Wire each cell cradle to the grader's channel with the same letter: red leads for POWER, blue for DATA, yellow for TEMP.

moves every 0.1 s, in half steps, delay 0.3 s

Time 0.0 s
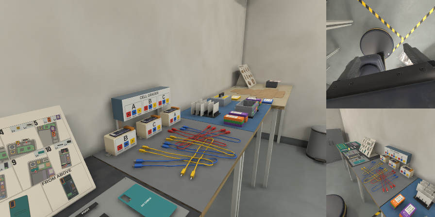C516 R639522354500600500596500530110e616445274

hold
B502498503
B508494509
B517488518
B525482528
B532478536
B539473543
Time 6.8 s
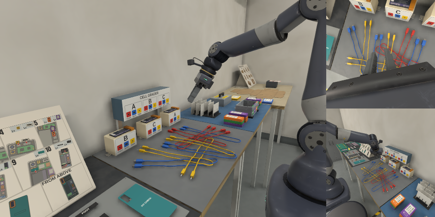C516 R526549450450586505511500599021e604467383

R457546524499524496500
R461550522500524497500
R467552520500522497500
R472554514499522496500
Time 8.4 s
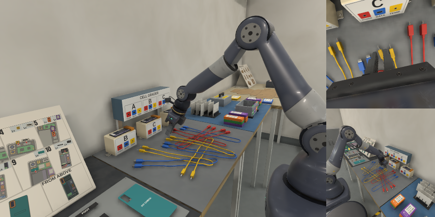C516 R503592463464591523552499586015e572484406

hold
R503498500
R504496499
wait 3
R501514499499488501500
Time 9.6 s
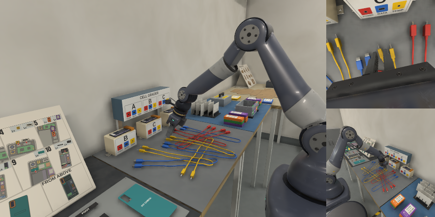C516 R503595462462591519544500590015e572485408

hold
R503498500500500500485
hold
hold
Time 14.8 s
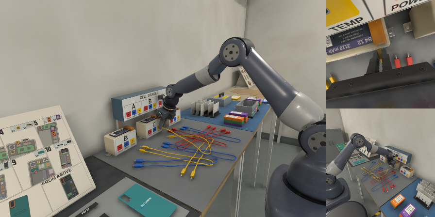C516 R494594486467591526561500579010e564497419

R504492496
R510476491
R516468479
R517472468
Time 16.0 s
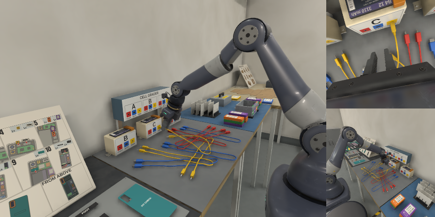C516 R499588465466591526559499580021e571484406

R506518480
R503508492
hold
hold
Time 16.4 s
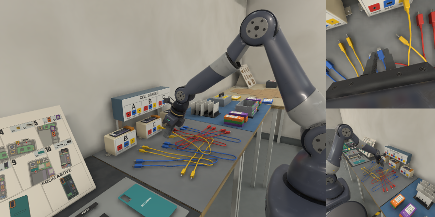C516 R501591452465590525558500582021e572481400

hold
hold
R501498501
hold
R501500501
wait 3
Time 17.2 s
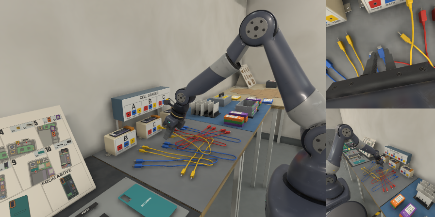C516 R501592451465590525558500582021e572481400

R503512500500490500500
R501528499500484500500
R501536499500488500500
R500532500500494500500
R503520500
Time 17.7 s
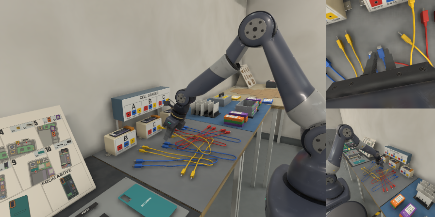C516 R501594452464591523554500584021e571482401

hold
R501498499
hold
hold
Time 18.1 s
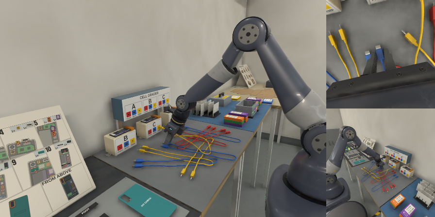C516 R501600452464591522551500586021e569485404

hold
R501498501500498500479
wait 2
R501500499
R501490499
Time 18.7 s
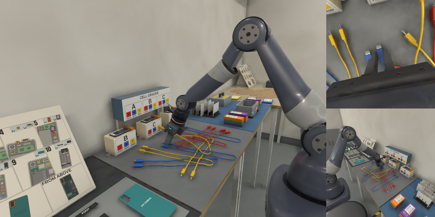C516 R501600452464591521550500587016e569485404

R501476501500502500500
R500464506500504500500
R497464511500504500500
R494470520500504500500
R490478531500506500500
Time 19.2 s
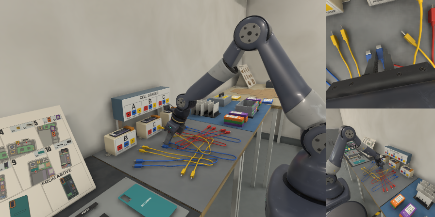C516 R501598452464591522550500586016e570484403

R485488543500508500500
R479494560500510500500
R475500567500510500500
R473502568501510501500
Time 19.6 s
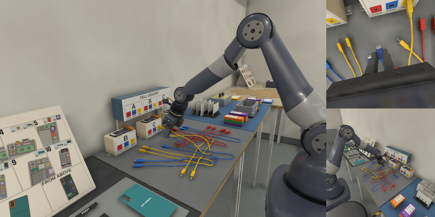C516 R500591456465591523553500585016e571483403

R476504557501508501500
R481510539
R486510523
R495504510
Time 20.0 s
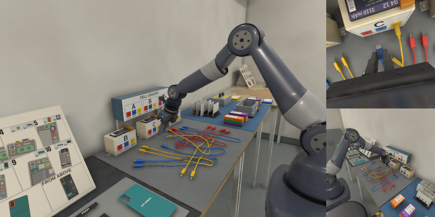C516 R494591470466591525560500580016e566489410

hold
hold
hold
hold
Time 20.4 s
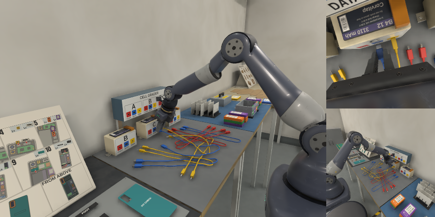C516 R491593476467591526561500579016e564493414

hold
R501496499
hold
R501498499
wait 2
R497500503500502500500
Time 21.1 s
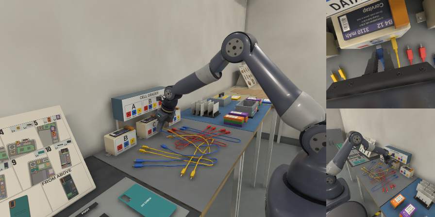C516 R491593476467591526561500579016e564493414

R494500505
R491500508
R490498509
R487498512
R482500513
R480500516
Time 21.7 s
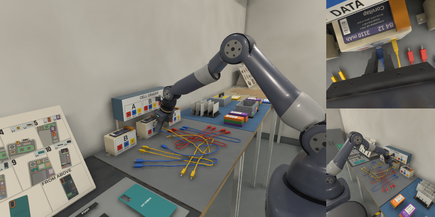C516 R490593477467591526561500579016e563495414

R480500516
hold
hold
R480500516504500507500
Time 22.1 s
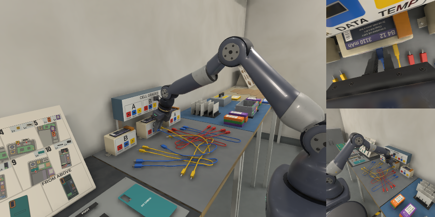C516 R488593478468591525561500579016e561497416

R481500515
R491500508
R499500501
R500500500
R500500500
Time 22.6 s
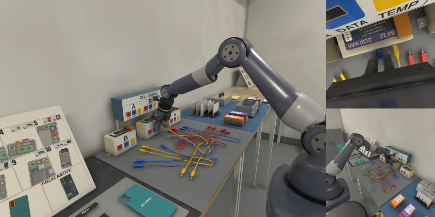C516 R488593478469592524561500579016e561497416

hold
hold
R500500500500500500510
R500500500500500500506
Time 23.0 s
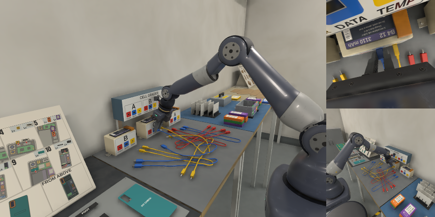C516 R488593478467591526561500579016e562496415

hold
hold
R506490497
R510476491
R509468481
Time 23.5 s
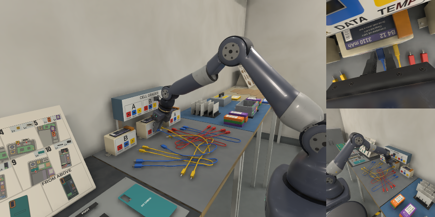C516 R488593478467591526561500579022e562496415

R503470470500498500500
R492480456500494500500
R480492437500488500500
R469498422500484500500
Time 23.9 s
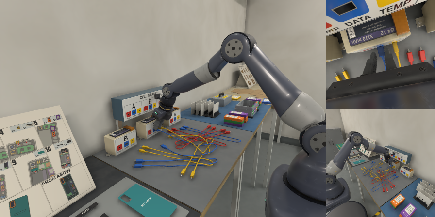C516 R489589476466591526561500579022e564493413

R464500411500482500500
R463500409500482500500
R461500408500482500500
R468504418500484500500
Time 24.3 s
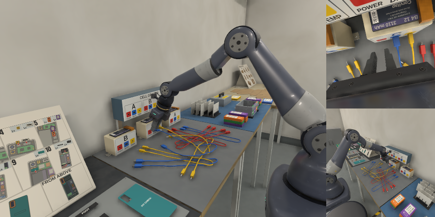C516 R484587463465591523555500584022e563490407

R473508430499486501500
R481514447499490501500
R487520465
R492518480
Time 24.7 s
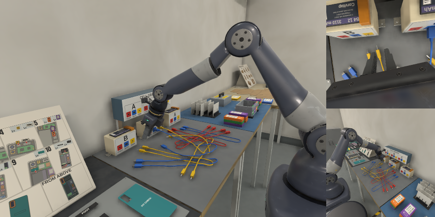C516 R476588444462591519544499590022e560488399

hold
hold
hold
R503498500
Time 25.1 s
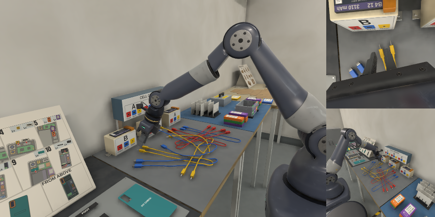C516 R472592436461591517540500592022e558490396

R503502500500500500493
R503514500
R504528502
R504534502500498500500
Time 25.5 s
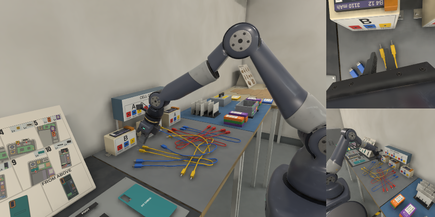C516 R472592436461591517540500592022e557490396

R504532502
R504518502
hold
hold
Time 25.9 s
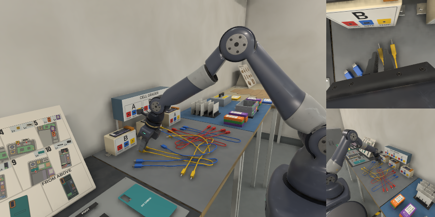C516 R472598436461591517539500592015e555492397

hold
R501498499500500500485
hold
hold
hold
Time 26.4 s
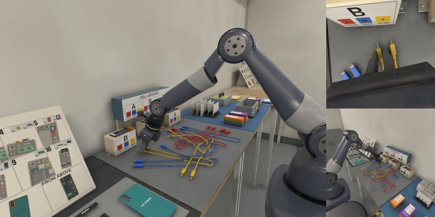C516 R473600436461591516539500592013e555493398

R501492501500504500500
R501476501500508500500
R501466501501512501500
R500464506501514501500
R498470510500516500500
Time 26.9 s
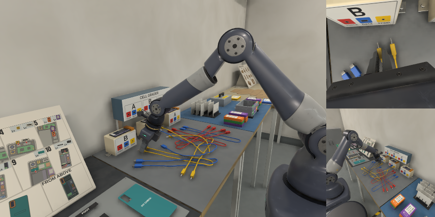C516 R473599436461591517540500592010e555493398

R495478513500516500500
R489486518500514500500
R485496522500516500500
R483504523500516500500
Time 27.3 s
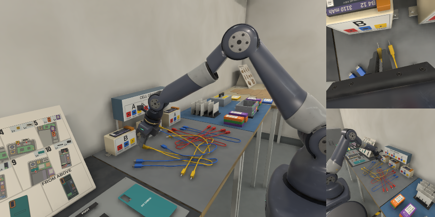C516 R472593437463591521549500587010e557490396

R485510519501512501500
R490510512
hold
R501498501500500500500
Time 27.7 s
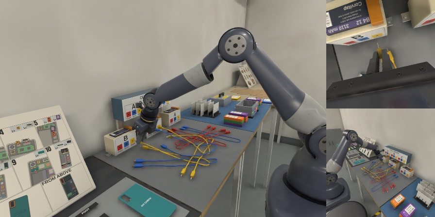C516 R469592442466591525559500581010e554493397

hold
hold
R497498503
R493498507
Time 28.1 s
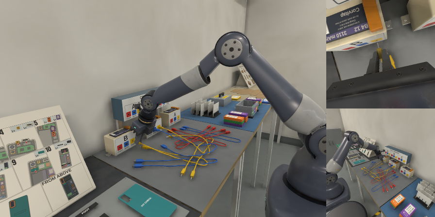C516 R467593443466590526561500579010e552495398

R490498509
R488496511
R481498515
R475498520
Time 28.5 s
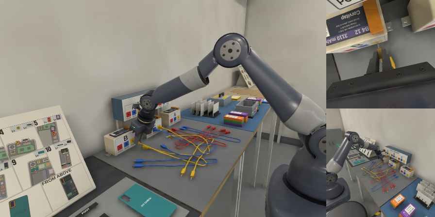C516 R466593444467591526561499579010e552496398

R475498520500500503500
R475498520
R477498519
hold
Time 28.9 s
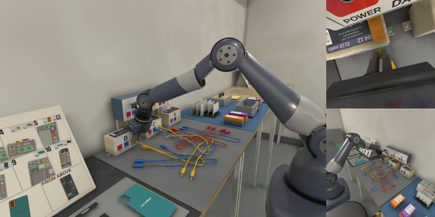C516 R463593446468591525561499579010e549499400

hold
R480498516
R488498511
R498498504
R500498503
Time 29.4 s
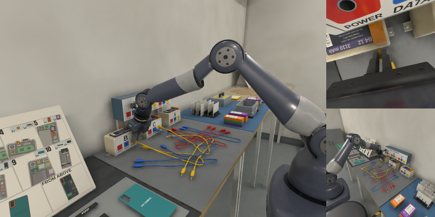C516 R463593446469592524561500579010e548500400

hold
hold
R498498504501500501511
hold
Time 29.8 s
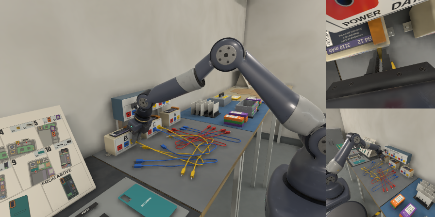C516 R463593446467591525561500579010e549499400

R501498501
hold
R504494499
R509482495
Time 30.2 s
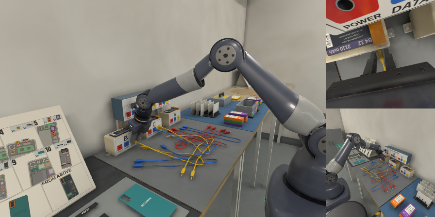C516 R463593447467591525561500579021e549499400

R515470486
R518470472501490501500
R519478461500478500500
R518488448500470500500
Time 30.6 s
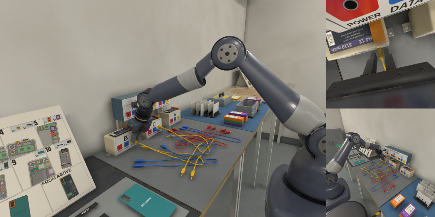C516 R464591446467591526561500579021e550498399

R515496437500464500500
R517500433500462500500
R518502434500462500500
R517504436500462500500
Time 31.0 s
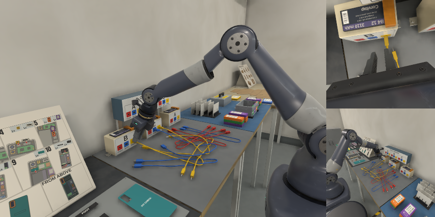C516 R467587436462590520546500589021e555491396

R517510441499466499500
R515518457499480499500
R510522472499492501500
R503514486
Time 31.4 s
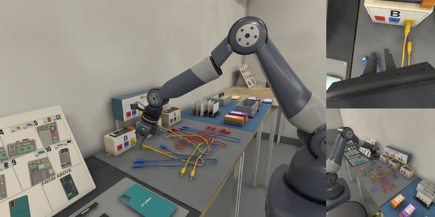C516 R470588422459591509519499598021e559487392

hold
R503498500
hold
R503500500500498500500
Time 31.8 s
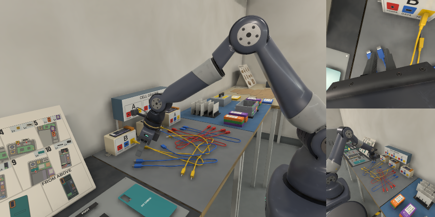C516 R471592416458590506513500599021e559486390

R503512500500490500500
R503526497500484500500
R503534497500488500500
R503534497500494500500
R503520500
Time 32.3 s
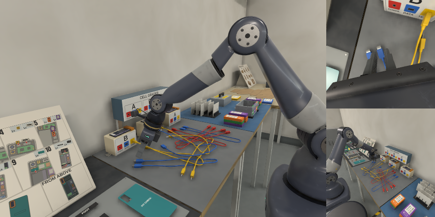C516 R472594416458591504508500600021e558487391

R503504500500498500500
R503498500
hold
R503498500500500500479
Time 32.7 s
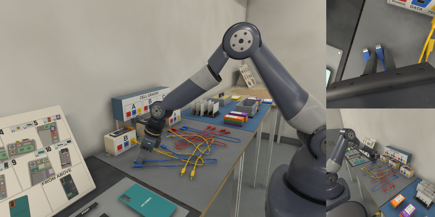C516 R472600416458591502504500600021e555490392

hold
hold
hold
R501496501
R501484501500504500500
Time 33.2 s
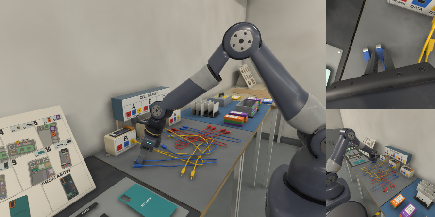C516 R472600416458591502503500600016e555490392

R500470503500508500500
R498464507500514500500
R495468513500522500500
R489474521501526501500
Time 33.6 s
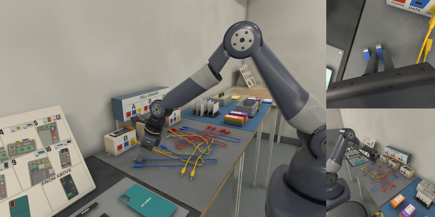C516 R472598416458591502505500600016e556489392

R488480528501526501500
R484488533500530500500
R481494539500532500500
R480498540501532501500
